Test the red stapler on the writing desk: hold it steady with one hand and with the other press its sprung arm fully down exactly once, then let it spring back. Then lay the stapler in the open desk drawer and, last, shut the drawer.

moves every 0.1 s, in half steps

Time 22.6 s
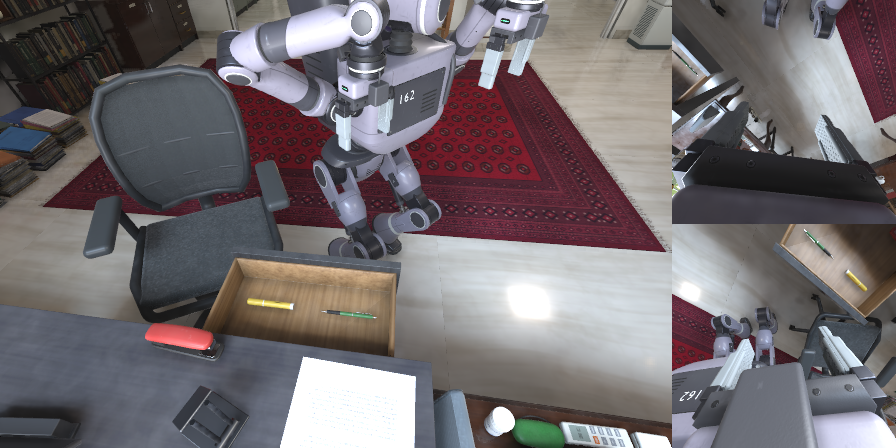C546 R511591400501600501419501442094e447558427 L585574426500600499581500558094e600548491

hold
R500500497501502499500
R504504487504510496500
R506512467507526490500
R505520445511544485500e501508490
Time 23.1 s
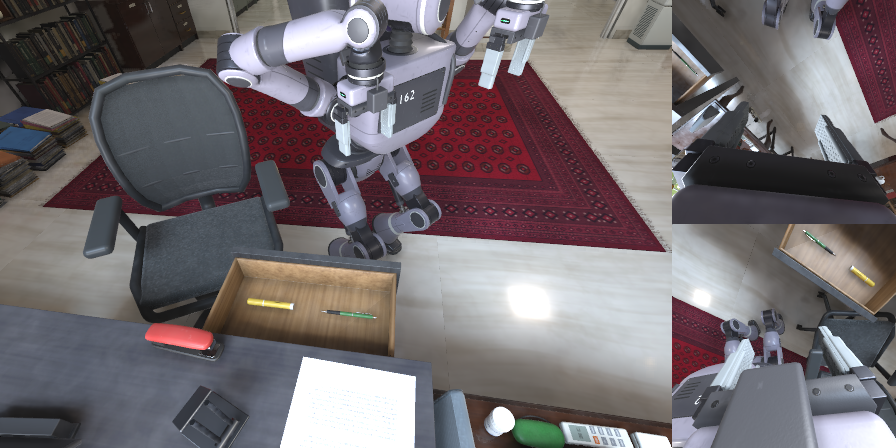C546 R511593395506600504412507453094e447559426 L585574426500600499581500558094e600548491

R501528419515562481500e502508489
R493540396518578478500e504512484
R475554374518594478500e501518482
R449568352516608480500e499522480
R416578341512620484500e499522480
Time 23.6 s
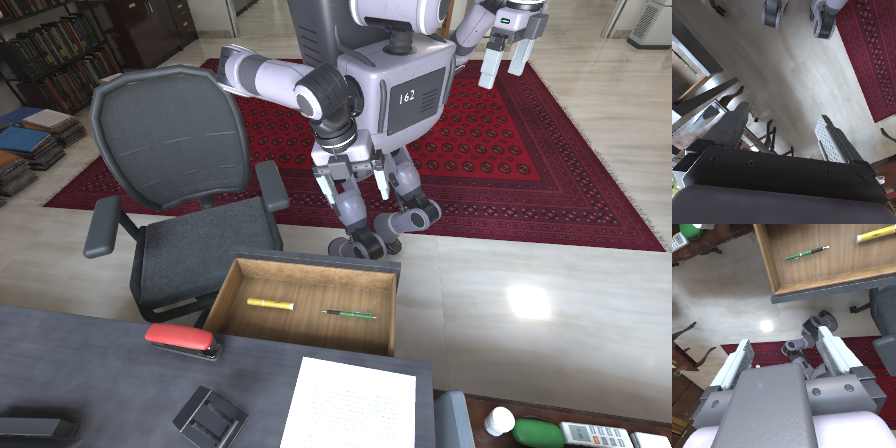C546 R504606364528596505409525532094e448562422 L585574426500600499581500558094e600548491

R379588339508624491500e499524480
R344588348501626496500e496526480
R315582365496622502500e497524486
R294570387489616506500e497522486
R293552415484602512500e497518489
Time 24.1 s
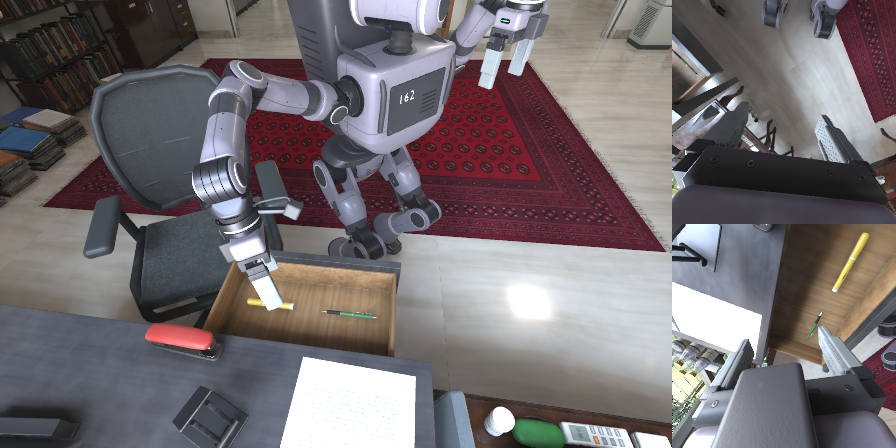C546 R459627331517595475484528595094e448569417 L585574426500600499581500558094e600548491

R302532440482588516500e495518493
R329514462482572516500e497514494
R362504476482556513500e498510496
R402498488486538512500
R446496494493520507500
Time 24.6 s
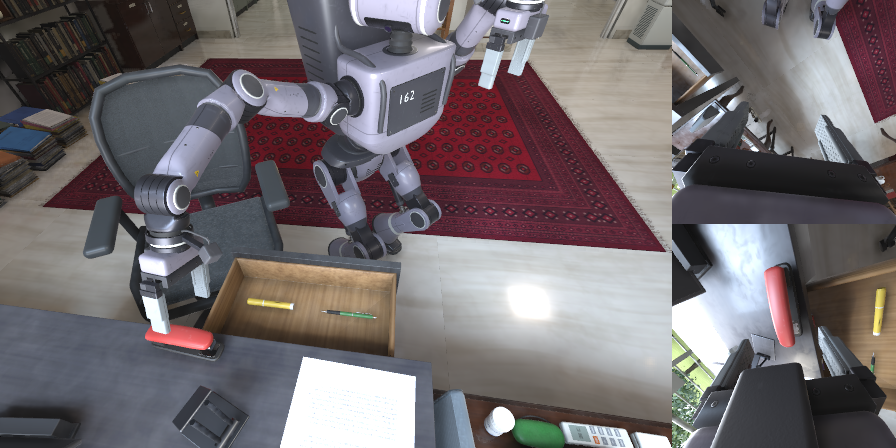C546 R422630324490591461528541587094e447573415 L585574426500600499581500558094e600548491

R481496497
hold
R500500500499500501500
hold
R500504500500500500460 L497504500502498504497
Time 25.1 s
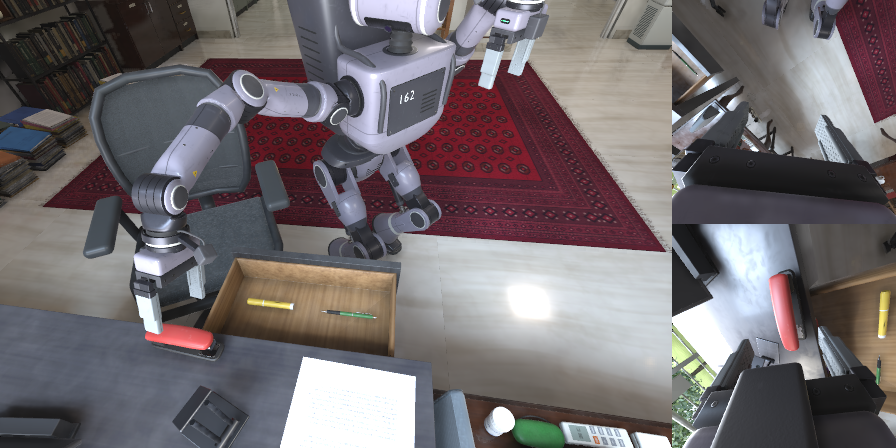C546 R421629324488591460529542586094e447573415 L585574427500600500581500558094e599548491

R497516494 L486516498505490515500
R494530492500498500500 L474526495507482525494
R491540489 L469532493507480531500
R491540489500498500500 L469530493507480531492
R492538488500498500500 L471528493508478532500
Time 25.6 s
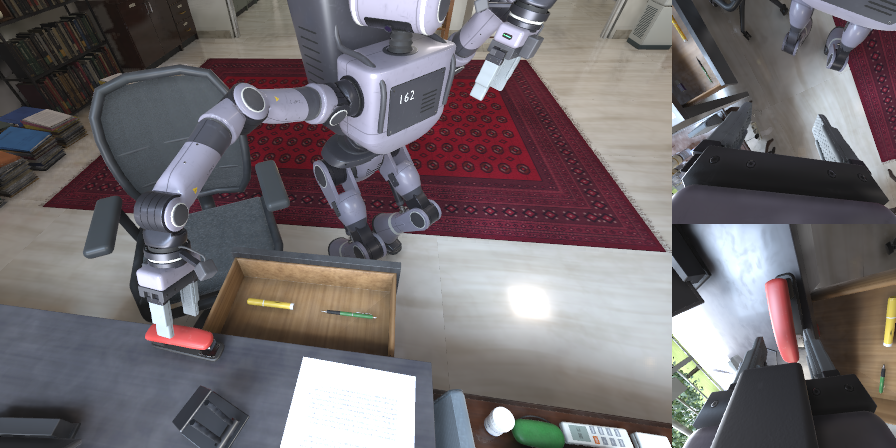C546 R419637321489591460527541587054e447578412 L578581425477597504569514571086e605550490

R492536488 L473528494508478532500
R495532487 L473526494508480532500
R498528487 L476522494507482528500
R498524487 L484512496504488517500
R498522490 L494504500500496506497
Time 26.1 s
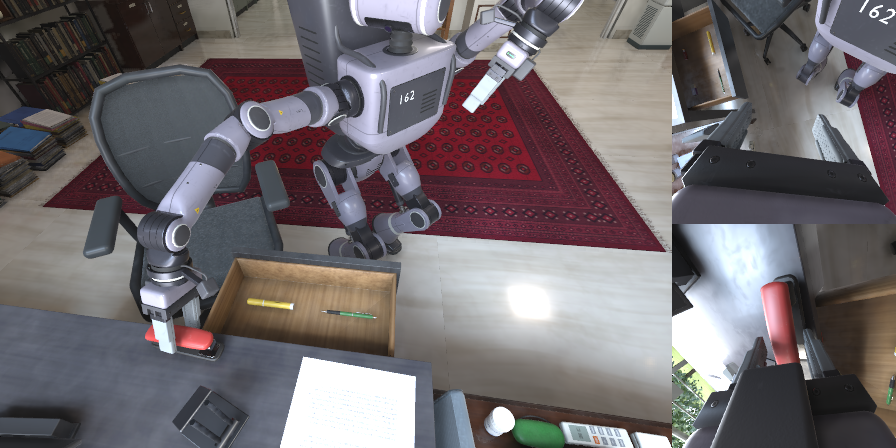C546 R418645318489591460527542587054e449585408 L573586424456589504554523581086e614553490

R498518493
R498514493
R498508496
hold
hold
R500500500500498500460
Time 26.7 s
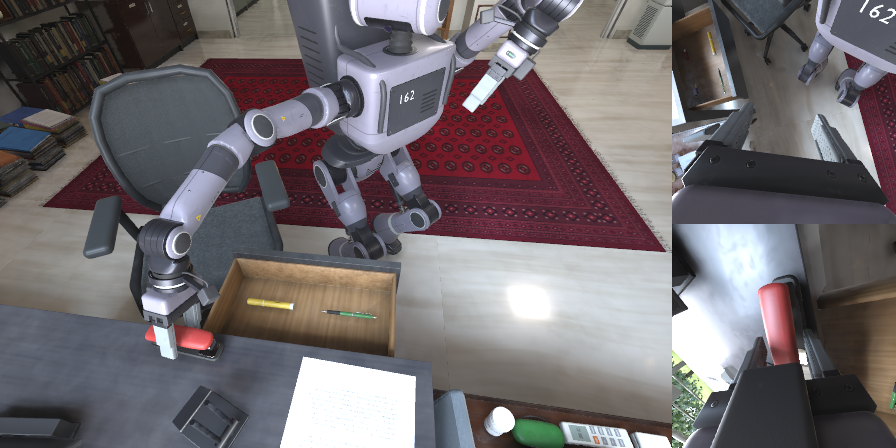C546 R418647317489591460527542587054e450588406 L573586424456590504554523581083e614553490

R500500500500498500460
R499500501500500500460
hold
R500500500500500500461
hold
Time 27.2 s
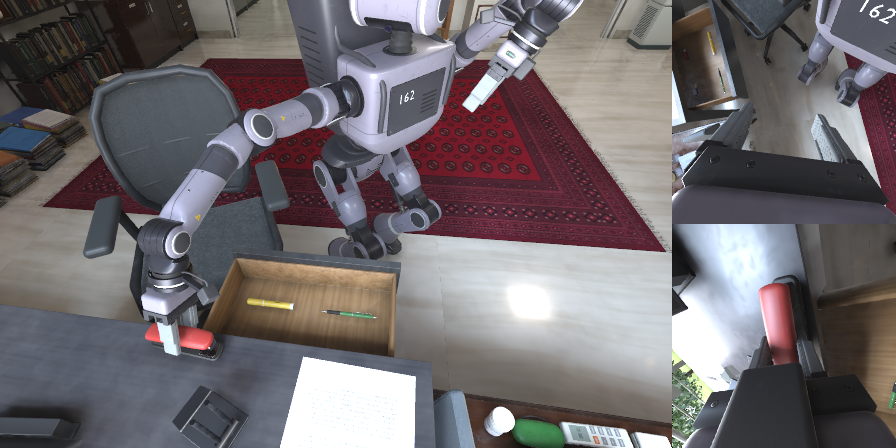C546 R418647317489591460527542587036e450588406 L573586424456590504554523581083e614553490

hold
hold
R500500500500500500500
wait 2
R513482509500498500500 L491508498503494511497
R525464520500496500500e483440530 L483516495507486522496
R541442529499494501500e486416542 L479522494507482528500
R547436541500492500500e491412549 L479520494505480529500e533508509
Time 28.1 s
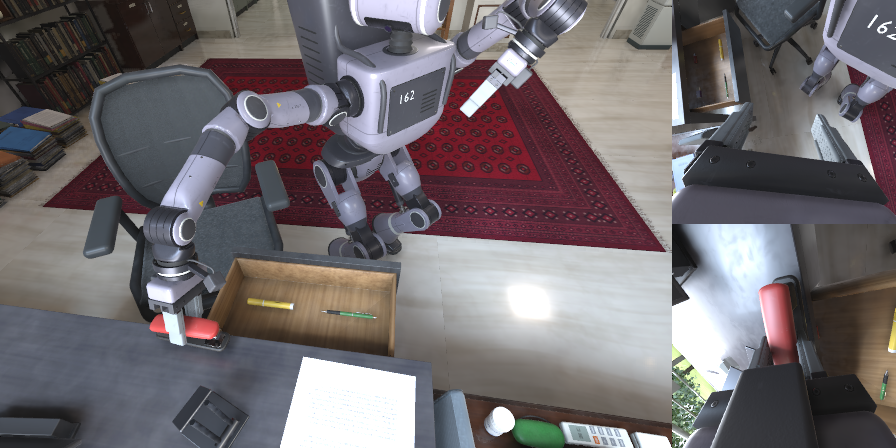C546 R423642321490591459524542588036e448578411 L570589423445583503545527585079e619555490

R556440551500488500500e492410558 L476522494505480529500e534510507
R566450561500486500500 L477522492507480531497
R578462566500484500500 L476522491508480532495
R582472570500484500500 L476520491507478531500
R584478572501482501500 L476520491507478531500
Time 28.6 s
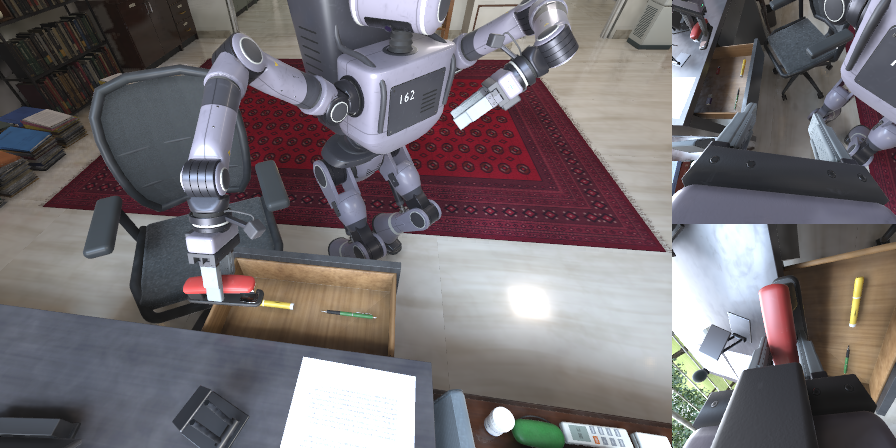C546 R440631336495591458513542590036e447557428 L563595421424565496521530593074e628560491

R585478570501482501500 L478522491507478531500
R585478567501482499500e494468557 L480524490508480532495
R585478570501482499500e476486559 L477522490508480532500
R586476569500480500500e468498555 L474522490507480531500
R586476569499480501500e467506548 L475524488507478531500
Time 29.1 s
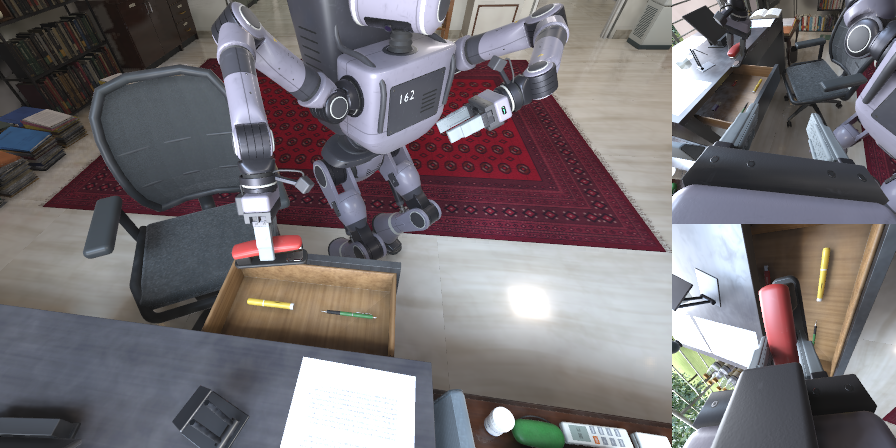C546 R462625354502591458499542591036e445549443 L557601418411542484495525597069e637569491

R585476567500482500500e463516540 L475526488507478531495
R583478569500482500500e463524531 L473528486508480532500
R585478567500482500500e461532519 L468530484508480532500
R585478567500482500500e462540506 L464532480507480531500
R585478567500482500500e473532497 L455538478507480531497
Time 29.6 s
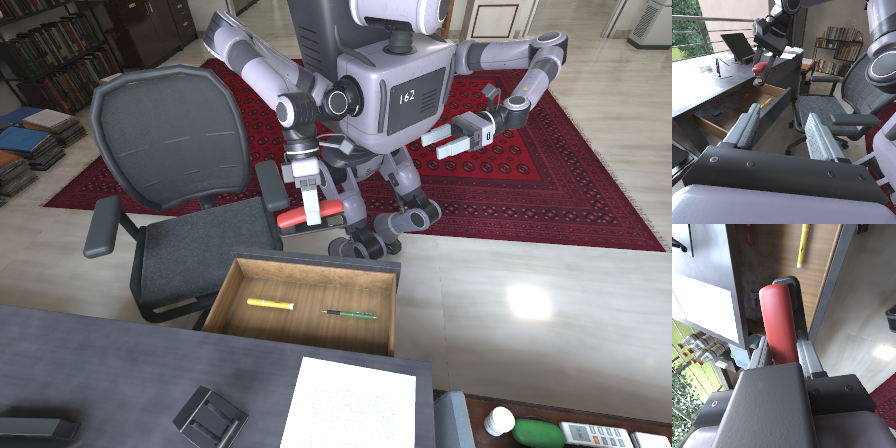C546 R484620372509591459485542590036e436555450 L549608414406518469472513595064e643586488

R583478569500482500500e484524491 L442548471508480529500
R583478569500482500500e494514483 L439548469507482525500
R582478567500482500500 L444542473504486520500
R577480561500482500500 L460530479502490513500
R564484551500486500500 L475518488502494507500
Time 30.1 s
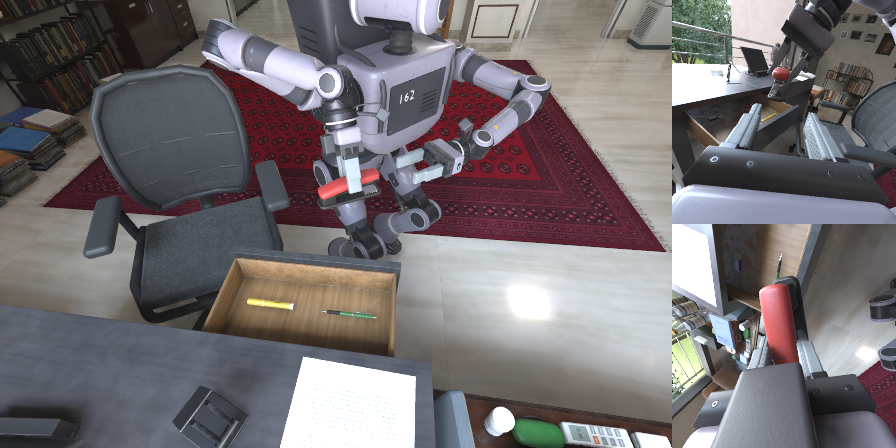C546 R505615389514591460471542586036e436557448 L536619408410501457457501590061e637610481

R547488538501490499500 L490506493
R529492521501494499500
R516494509501496499500 L500500500
hold
hold
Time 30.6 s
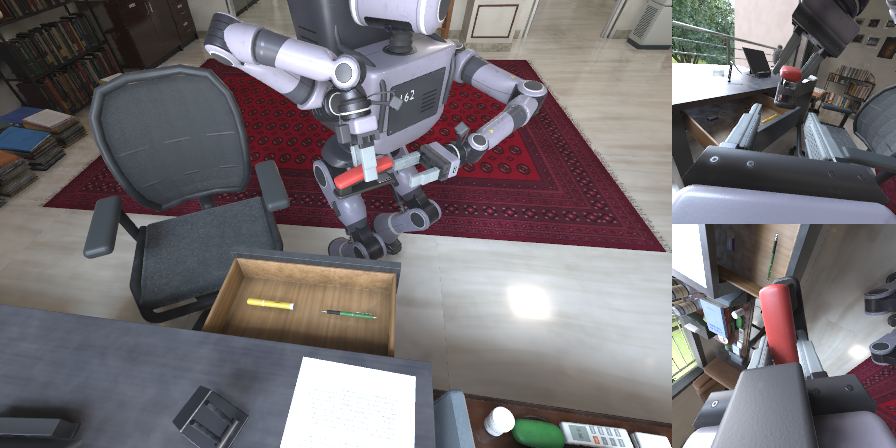C546 R512613394517591462467542585036e438554447 L534620407410500456456500590061e636612480

L500500500
hold
L484500494
L457502485503498500500
L438502478
L437502474503498500500
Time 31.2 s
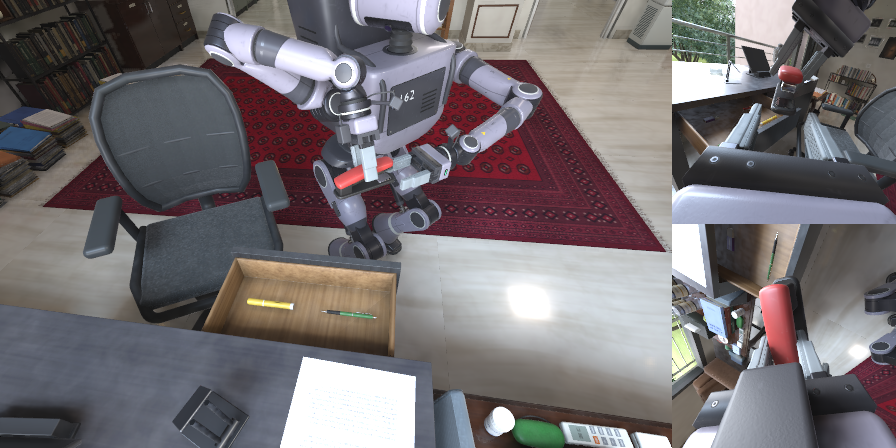C546 R512613394517591462467542585036e438555447 L527620404410501456456499590061e630613476

L444500473
L454500476
L468500484
L486500492
hold
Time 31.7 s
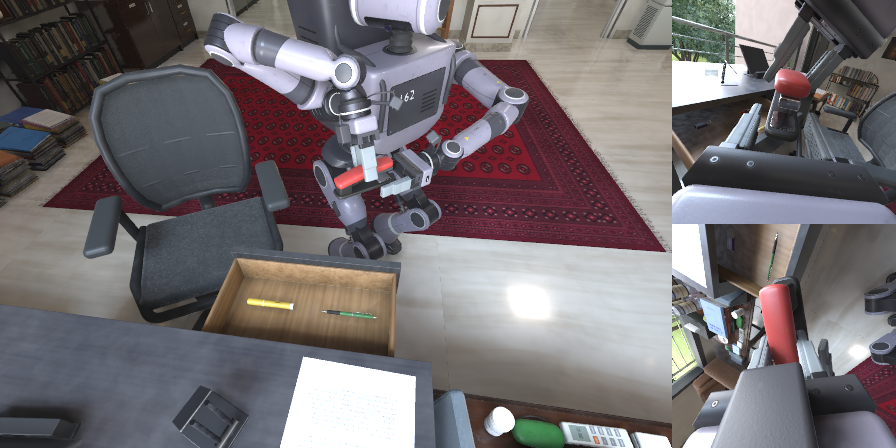C546 R512613394517591462467542585036e438555447 L516620399410501455455498590061e619613471

hold
L500500500500500500460
L500500500500500500460
L500500500500500500460
L501500501500500500460
L499500501500500500490
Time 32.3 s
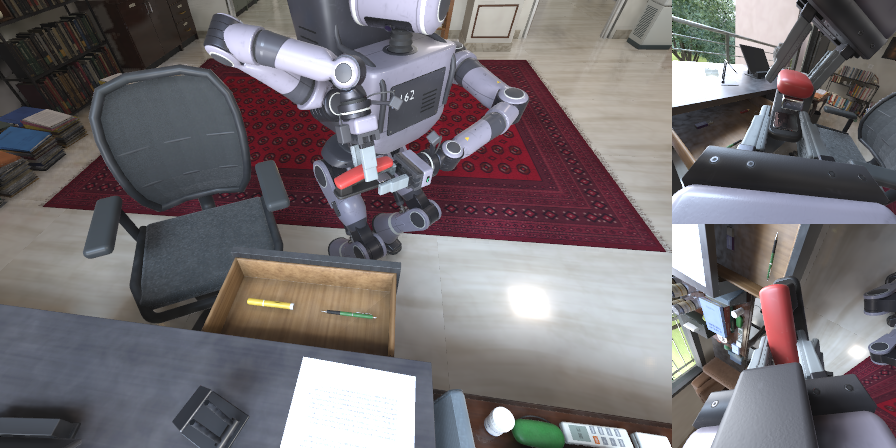C546 R512613394517591462466541584036e438555446 L517620399410501455455498590038e619613471

L499500501499500499490
L499500501499500499490
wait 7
R500500500500502500514
hold
hold
hold
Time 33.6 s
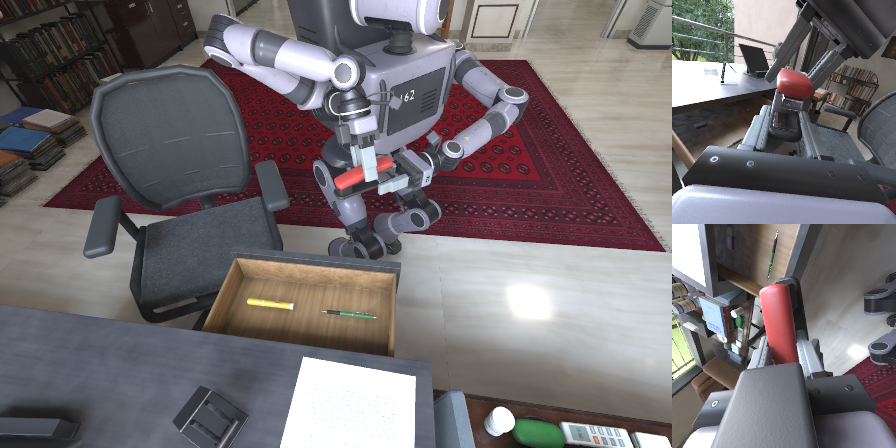C546 R512613395518591462466542584036e438555446 L517620399410502456456498590038e619612471

hold
hold
R500486506503500500500
R502460515508498500500
R508444521518494495506
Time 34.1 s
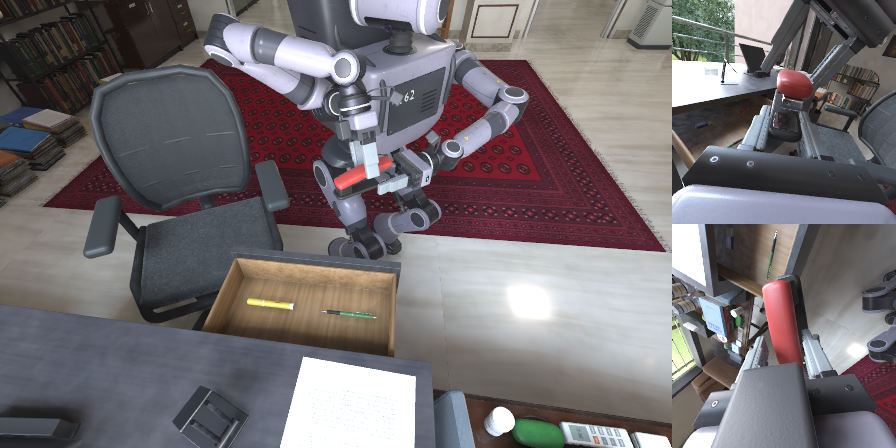C546 R512610396518592464466540585050e438555447 L516620399410502456456499590038e619612471

R521446519528492493500
R538462506537490493500
R558476491539488493500
R563500479534490493500
R554526477524492495500
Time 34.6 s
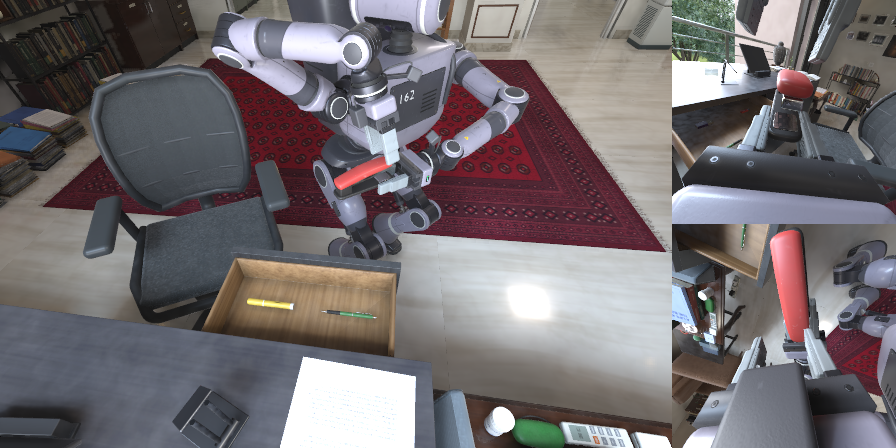C546 R523601396526596494461516590056e447552436 L516620399410502456456499590038e619612471

R538544483513496495503
R517548491506498497500
R503540497
R499526499
R499516499
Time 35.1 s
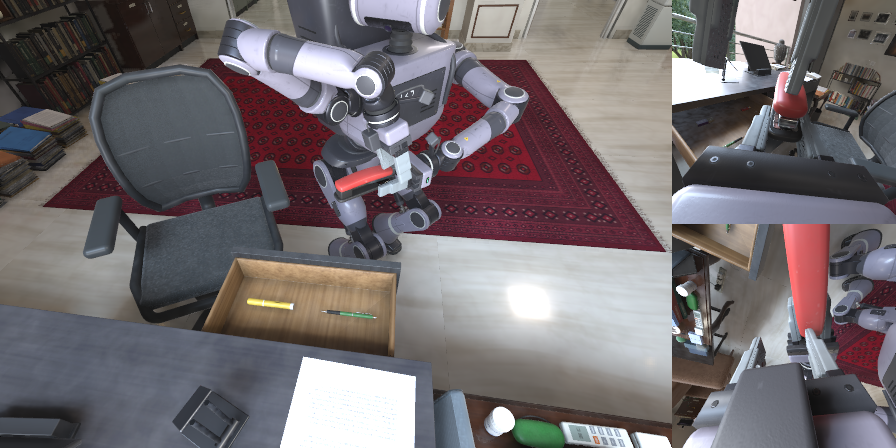C546 R528610393528596501459511591059e450553429 L517622399411503455455499589038e619612471

hold
hold
hold
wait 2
R497486500
R494462500
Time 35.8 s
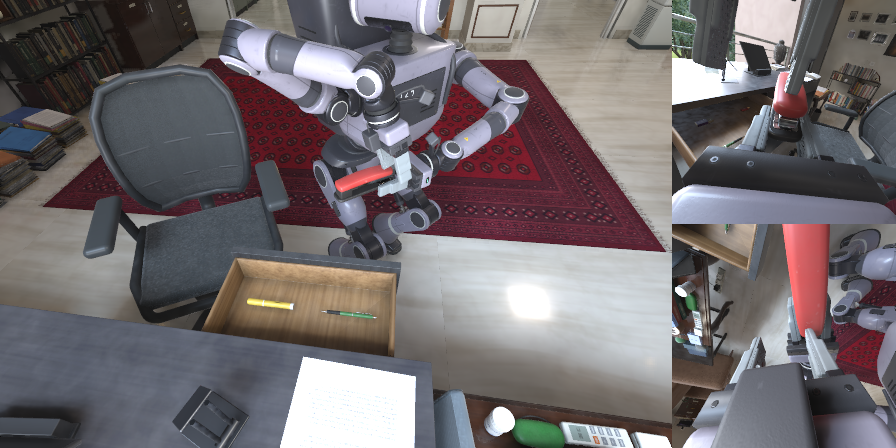C546 R528609393527596502459510591059e451553429 L516621399410503456455499590038e619612471

R473452505503498497500 L501494501
R449464511511496497500
R431488513518496495500e448542509
R428512513518494495500e446552505
R444534505514496497500
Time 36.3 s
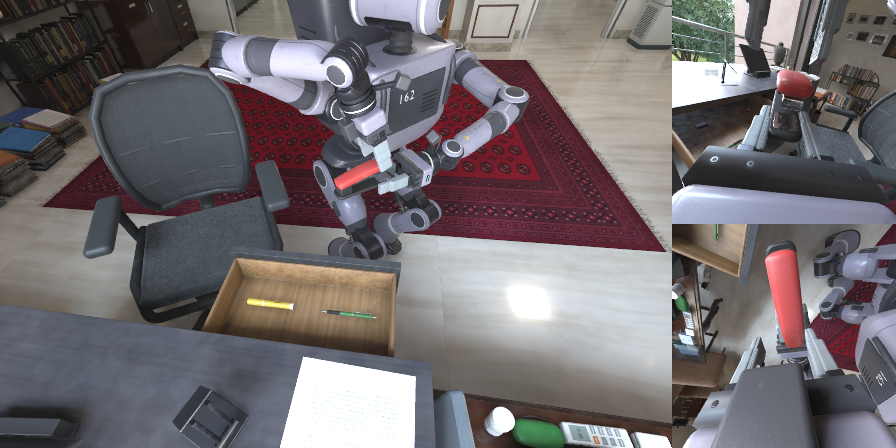C546 R516603396531594512457502590059e441560432 L517620399410502456456499590038e619612471

R465548497508496500500
R489548498504498501500
R503538503
R504522504
hold
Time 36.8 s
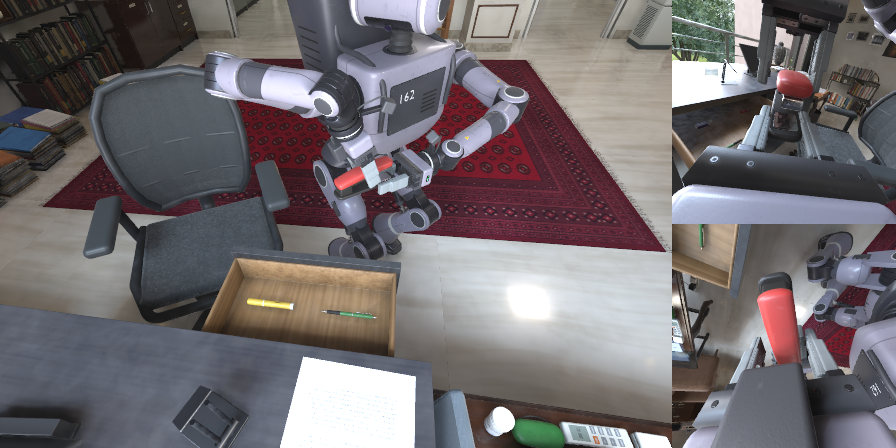C546 R512613396531594517455499589059e437567430 L517620399410502456456499590038e619612471

hold
R500500500500500500460
R500500500500500500460
R500500500500500500460
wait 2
R500498500500500500465
hold
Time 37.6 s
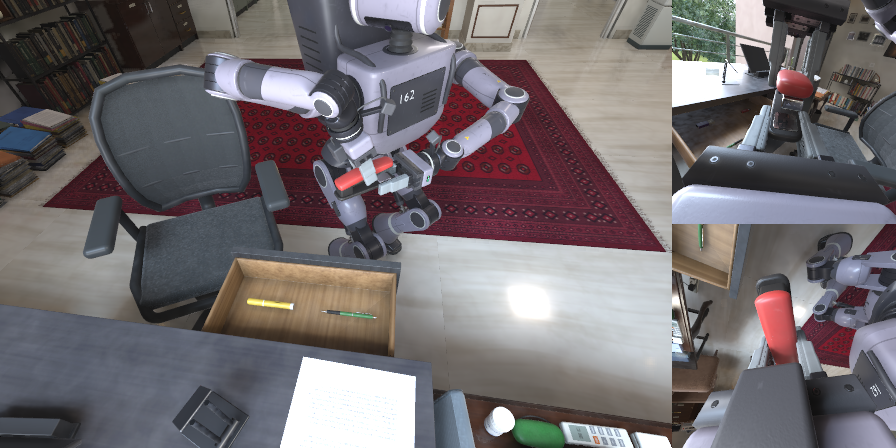C546 R512613396531594517455498589035e437567430 L517620399411502455455499589038e619612471

hold
R501500499
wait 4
L499500501499500501523
hold
hold
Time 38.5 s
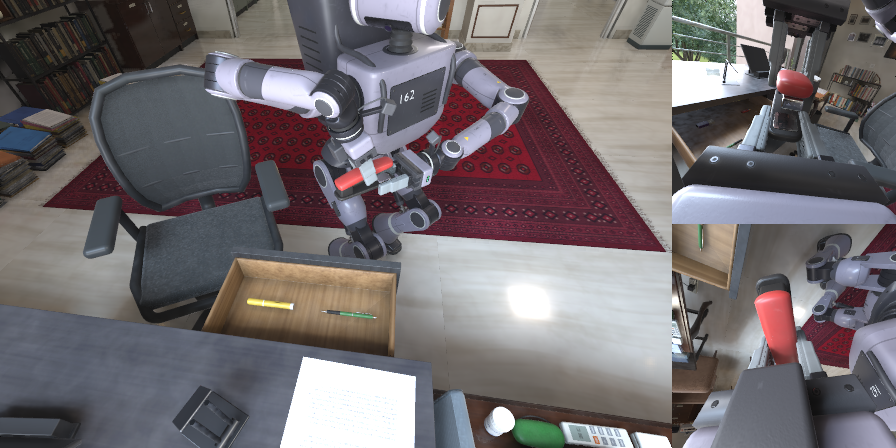C546 R512613396530594517455498589035e437567430 L517620399411502455455498589038e619613471

L499498501
L499498501500502500500
hold
R488498492500504500500 L516500506
R465498476500508500500 L540498521
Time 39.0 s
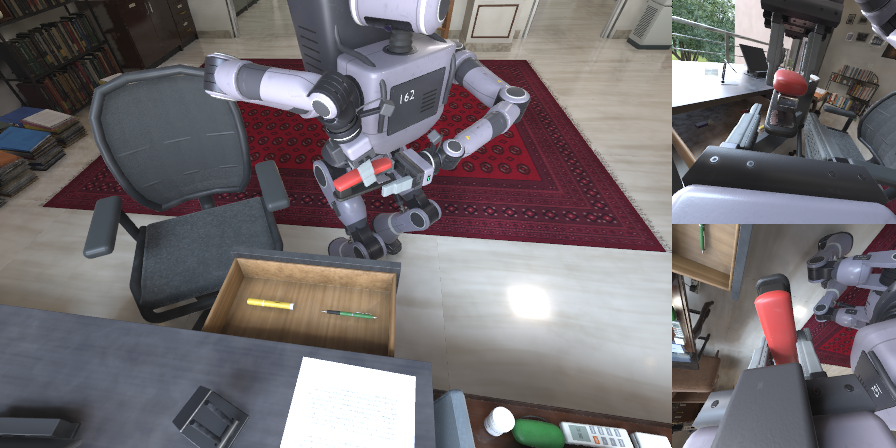C546 R510613395531594517457498590035e437568430 L518620400410502456456498590061e620612472

R453510451500514500500 L566494531
R454530425500522500500 L577490538
R464548409499528501500 L579492538e574482544
R469556404499532501500e512512475 L577492538
R472556401497532500500e516508471 L571492535
